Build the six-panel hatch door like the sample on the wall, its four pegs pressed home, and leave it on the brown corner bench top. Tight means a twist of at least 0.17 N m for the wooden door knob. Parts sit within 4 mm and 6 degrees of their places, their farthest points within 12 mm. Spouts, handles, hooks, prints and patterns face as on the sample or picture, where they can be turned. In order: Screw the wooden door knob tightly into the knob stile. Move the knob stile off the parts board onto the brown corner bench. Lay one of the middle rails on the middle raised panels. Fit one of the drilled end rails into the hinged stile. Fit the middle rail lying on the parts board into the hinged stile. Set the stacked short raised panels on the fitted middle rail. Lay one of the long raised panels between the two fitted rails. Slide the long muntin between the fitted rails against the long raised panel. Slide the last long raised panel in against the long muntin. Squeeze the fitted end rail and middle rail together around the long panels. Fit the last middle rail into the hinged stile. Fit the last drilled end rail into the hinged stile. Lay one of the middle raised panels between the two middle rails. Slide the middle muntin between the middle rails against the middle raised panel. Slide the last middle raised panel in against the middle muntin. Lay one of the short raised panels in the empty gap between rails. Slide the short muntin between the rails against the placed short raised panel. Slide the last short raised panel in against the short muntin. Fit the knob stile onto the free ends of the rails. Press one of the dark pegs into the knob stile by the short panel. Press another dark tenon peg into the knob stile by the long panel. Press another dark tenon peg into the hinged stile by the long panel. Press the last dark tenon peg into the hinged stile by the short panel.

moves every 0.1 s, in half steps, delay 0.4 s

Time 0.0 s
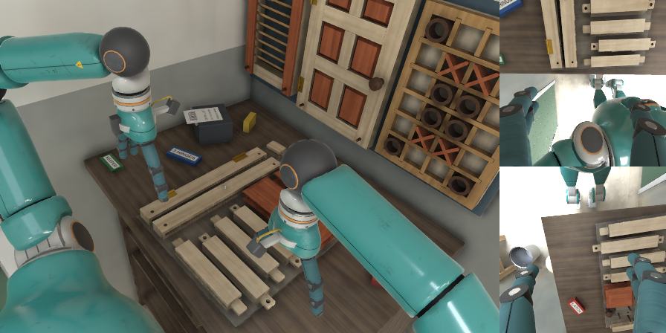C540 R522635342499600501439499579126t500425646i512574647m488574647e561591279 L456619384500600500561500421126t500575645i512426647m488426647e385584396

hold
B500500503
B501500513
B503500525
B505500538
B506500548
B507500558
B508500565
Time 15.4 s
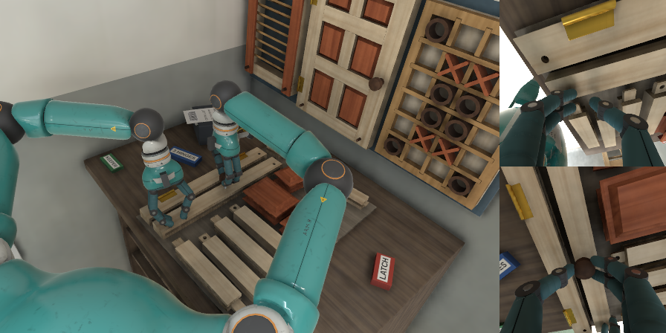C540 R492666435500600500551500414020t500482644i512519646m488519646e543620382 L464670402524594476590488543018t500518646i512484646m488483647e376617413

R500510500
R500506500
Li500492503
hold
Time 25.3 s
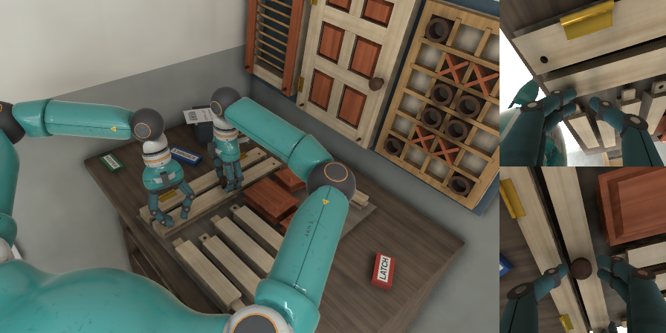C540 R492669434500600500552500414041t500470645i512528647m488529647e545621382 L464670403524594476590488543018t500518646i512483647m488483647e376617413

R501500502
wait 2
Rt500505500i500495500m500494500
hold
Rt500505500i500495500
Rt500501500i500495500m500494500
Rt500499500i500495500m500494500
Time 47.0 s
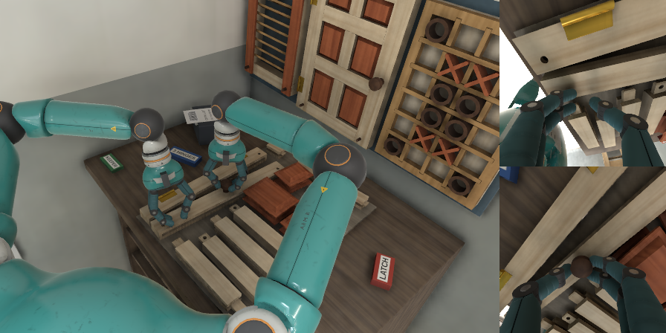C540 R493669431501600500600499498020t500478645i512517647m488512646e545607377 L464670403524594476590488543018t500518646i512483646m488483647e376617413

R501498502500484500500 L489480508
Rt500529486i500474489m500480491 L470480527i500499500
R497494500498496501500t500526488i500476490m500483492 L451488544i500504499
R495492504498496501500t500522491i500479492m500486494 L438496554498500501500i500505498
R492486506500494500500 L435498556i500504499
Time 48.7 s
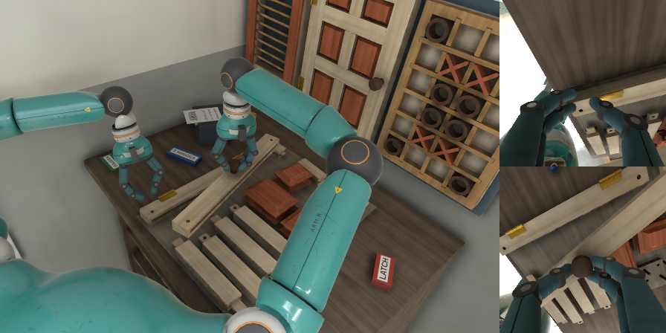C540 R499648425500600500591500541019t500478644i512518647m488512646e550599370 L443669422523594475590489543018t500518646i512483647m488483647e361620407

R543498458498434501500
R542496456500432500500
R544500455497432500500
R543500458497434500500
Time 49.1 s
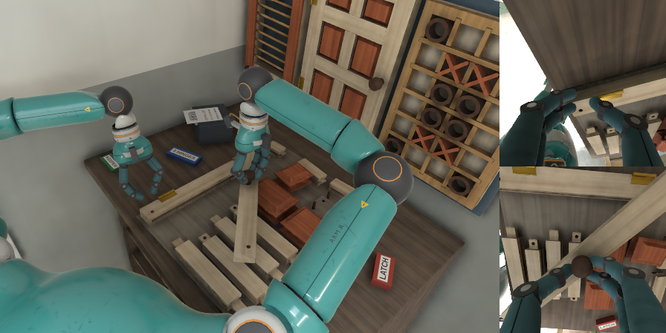C540 R508648416501600501560499580019t500478644i512518647m488512646e561601363 L443669421523594475590489543018t500518646i512483647m488483647e361620407

R543500458498434501500
R542498456500434500500e534508449
R542498456500434500500e530506450
R543498458497432500500e530510450
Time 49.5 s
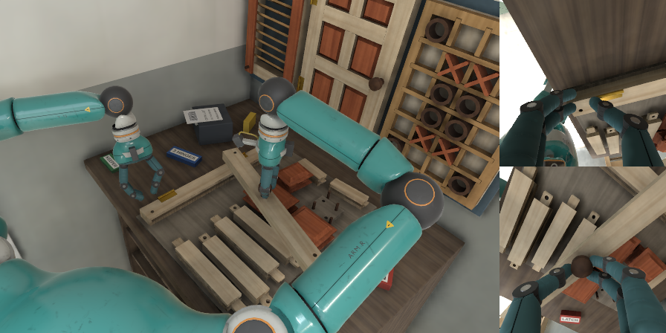C540 R518647406500600501512499599019t500478644i512518647m488512646e570604354 L443669421523594475590489543018t500518646i512483647m488483647e361620407

R543498458497432500500
R543500458498434501500
R542498456500434500500
R544498455500432500500
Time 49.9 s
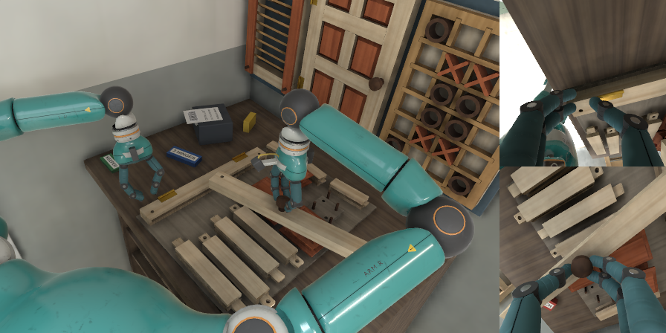C540 R528648396500600501463499593019t500478644i512518647m488512646e578607343 L443669421523594475590489543018t500518646i512483647m488483647e361620407

R542498456498432501500
R542500459497432500500
R536502465499432498500
R530506470500436500500
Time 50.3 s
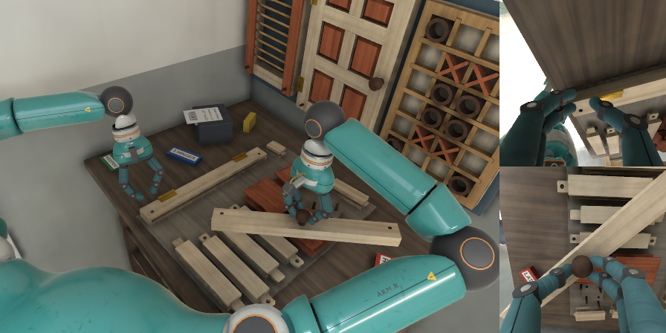C540 R537648387500600501422499563019t500478644i512518647m488512646e584610331 L443669421523594475590489543018t500518646i512483647m488483647e361620407

R528522471498444501500
R528544471498454501500
R522572476500474500500
R514590485
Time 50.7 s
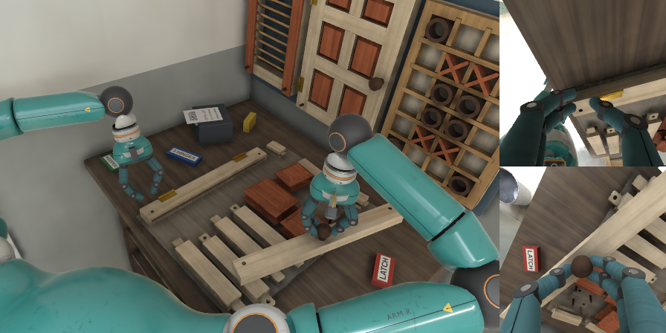C540 R546648378500600500401500516019t500478644i512518647m488512646e588612319 L443669421523594475590489543018t500518646i512483647m488483647e361620407

R507578492
R503554498
R500528500
R500510500
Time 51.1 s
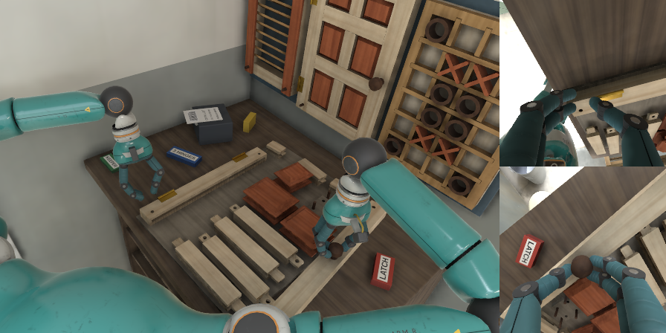C540 R552658372499600500402499483019t500478644i512518647m488512646e589614307 L443669421523594475590489543018t500518646i512483647m488483647e361620407

hold
R500500500t500531485i500471486m500479490
hold
hold
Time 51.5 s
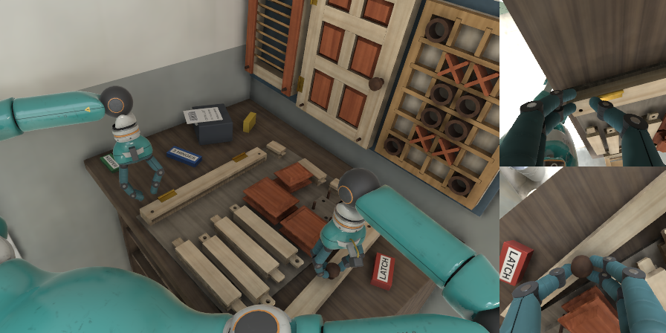C540 R553671371499600500402499482019t500478644i512517647m488512646e589615305 L443669421523594475590489543018t500518646i512483647m488483647e361620407

Rt500516494i500485494m500489496
Rt500500499i500499500m500499500
R500498500t500499500i500501500m500501500
R500494500t500498500i500503500m500503500
R498478501t500498500i500504500m500504500
R491462502500498500500t500492500i500510500m500513500
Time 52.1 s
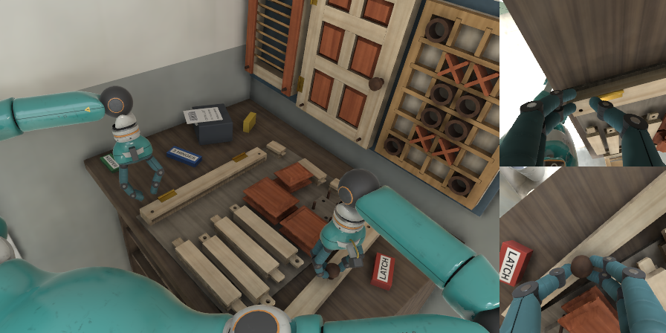C540 R553671371499600500402499483019t500478645i512517647m488512646e589615304 L443669421523594475590489543018t500518646i512483647m488483647e361620407

R461458504500492500500t500488500i500512499m500517500
R430464510500486500500t500493501i500509500
R406476515499478498500t500499501e494490585
R394488515499472498500m500504500
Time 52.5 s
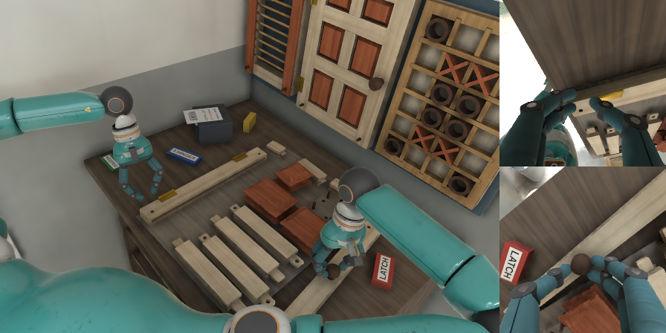C540 R553669371499600500402499483025t500475645i512520647m488514646e589615305 L443669421523594475590489543018t500518646i512483647m488483647e361620407

R390496513500470500500t500502500
R388500511500470500500
R388500507500472500500
R388500501500474500500
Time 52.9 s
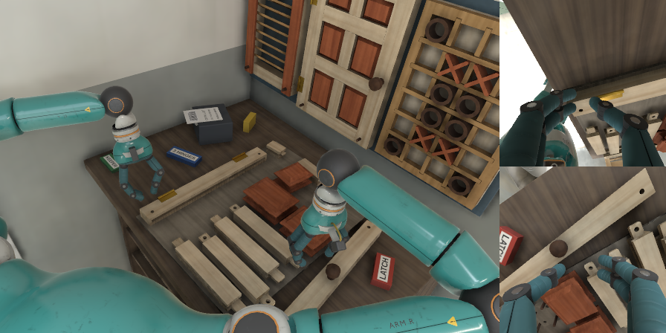C540 R539661373500600500404500472047t500466646i512531647m488530646e588614317 L443669421523594475590489543018t500518646i512483647m488483647e361620407

R390502493501474502500e432480599
R392504486501474502500e429478588
R405516484498476501500e429488578
R426530485498482501500
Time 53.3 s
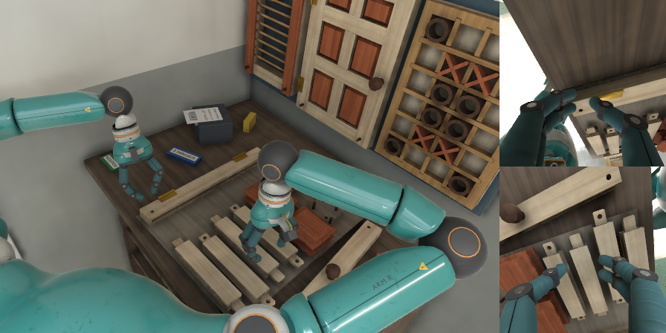C540 R514661375501600500413501451046t500468646i512531647m488531646e581611342 L443669421523594475590489543018t500518646i512483647m488483647e361620407

R457532492501490502500
R482530496
R496518498
hold
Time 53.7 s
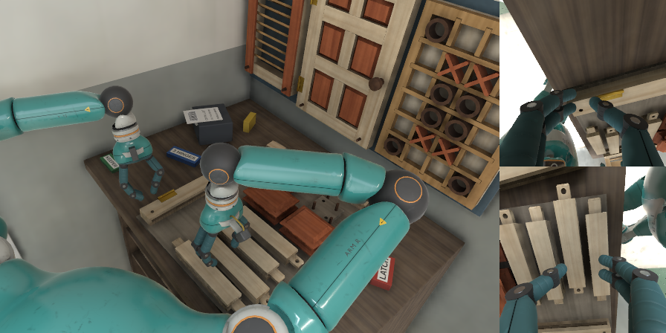C540 R491662372501600500424501435046t500468646i512531647m488531646e565607363 L443669421523594475590489543018t500518646i512483647m488483647e361620407

hold
hold
R500500500
hold
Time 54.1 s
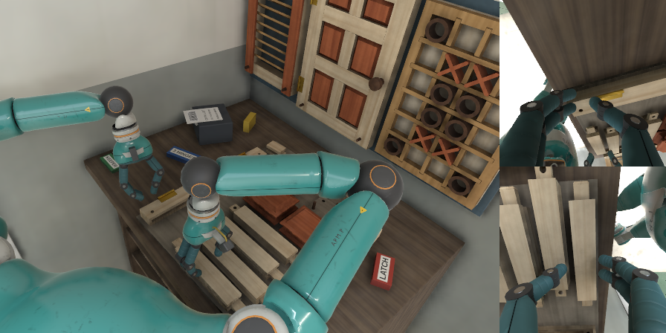C540 R485668371501600500427501432046t500468646i512531647m488531646e559609369 L443669421523594475590489543018t500518646i512483647m488483647e361620407

hold
R494514495
R490526490
R491530492
R495526496
R495520496
R495512494
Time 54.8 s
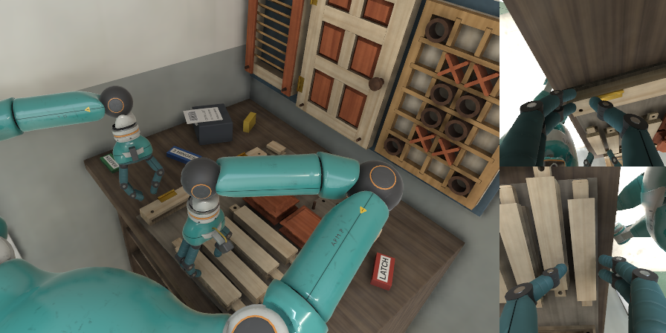C540 R484670370500600500427500432046t500468646i512531647m488531646e559610369 L443669421523594475590489543018t500518646i512483647m488483647e361620407

R496506495
hold
hold
hold
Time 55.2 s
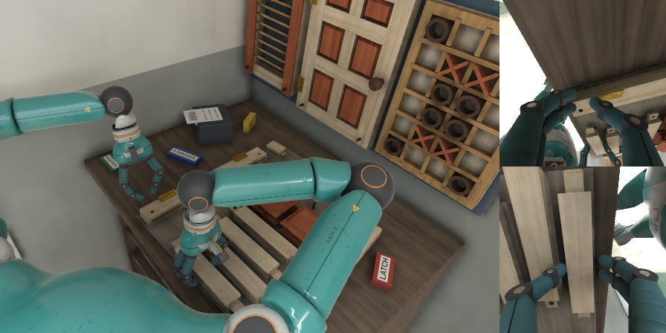C540 R483675369500600500427500432046t500468646i512531647m488531646e557613372 L443669421523594475590489543018t500518646i512483647m488483647e361620407

Rt500505500i500495500m500496501
hold
Rt500505500i500495500m500496500
Rt500505500i500494500m500495500
Rt500505500i500494500m500494500
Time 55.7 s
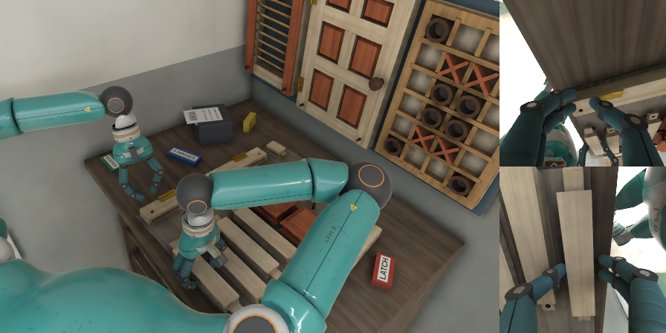C540 R482676368500600500427500432046t500468646i512531647m488531646e557613372 L443669421523594475590489543018t500518646i512483647m488483647e361620407

Rt500500499i500499500
Rt500508497i500494498m500495498
Rt500521492i500485495m500486495
Rt500533486i500476491m500478492
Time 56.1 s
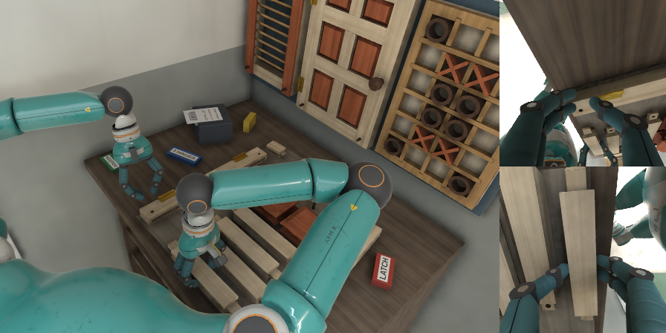C540 R482676368500600500427500432036t500473646i512526647m488526647e557613372 L443669421523594475590489543018t500518646i512483647m488483647e361620407

Rt500534484i500474490m500475491
Rm500475490
Ri500473489
R501488502t500532485m500474490
R501468502
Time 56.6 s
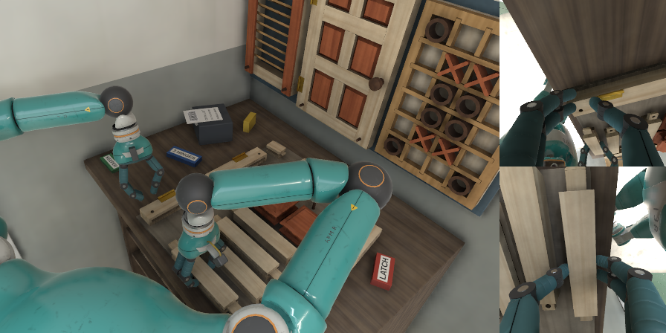C540 R482676368500600500427500432033t500475645i512524647m488525646e557613372 L443669421523594475590489543018t500518646i512483647m488483647e361620407

R512448506
R530432513
R546434521500512500500e541474452
R556454525500534500500e546480445
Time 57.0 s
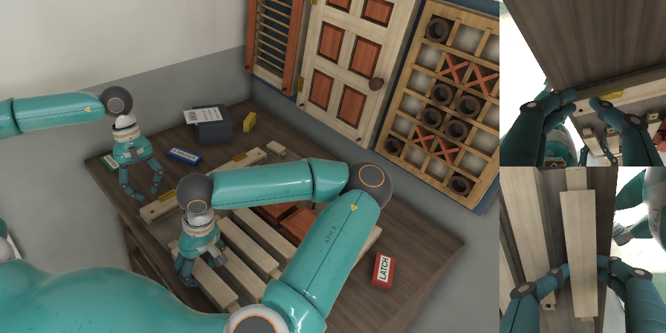C540 R482675369500600500427500432032t500475645i512525647m488525646e557613372 L443669421523594475590489543018t500518646i512483647m488483647e361620407

R567476532499550498500e551494444
R579490538499558498500e553504440
R588496541500560500500
R598498544500560500500
